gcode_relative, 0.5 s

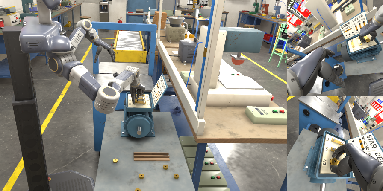R 478 -128 992, -1 -1 -100, 63 78 -2, 27, tips 14 26 124, 24 67 125, 6 68 124, -10 43 56, -22 42 51. L 351 88 1182, 0 0 -100, -100 0 0, 96, tips 15 12 123, 21 -106 124, 4 -106 125, -13 -107 122, -28 -104 102. Base. Camera 9 -1350 1631, 36 83 -42, 93 -37 5

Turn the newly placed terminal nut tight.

T1 G91 G1 X0.1 Y-0.1 Z-0.4 A-0.1 B0.1 C53.7 S29.5
T1 M100 (thumb) 0.7 -1.7 0.1
T1 M100 (index) 0.0 1.8 1.0
T1 M100 (middle) 0.0 1.2 1.0
T1 M100 (ring) 0.6 -2.0 7.7
T1 M100 (little) 0.1 -1.8 5.8
T2 G91 G1 X-0.2 Y-0.3 Z0.1
